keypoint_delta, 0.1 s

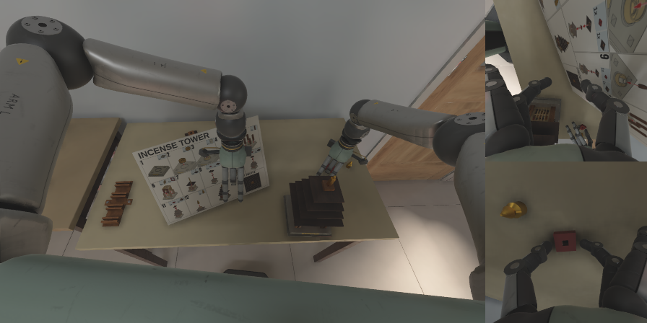R 384 719 475, 0 100 0, -63 0 -78, 44, tips 0 -32 145, 23 103 129, 0 30 146, -23 102 129. L -29 570 350, 0 100 0, 1 0 100, 46, tips 0 33 145, 23 -101 131, 0 -31 147, -23 -100 131. Base. Camera 743, 0 82 57, 100 0 0

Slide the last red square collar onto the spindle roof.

R500507500493501493506501509t500502500i500499501m500498500r500500500 L500500500500500505500500496t500500500i500497498m500499500r500497497 B500500500
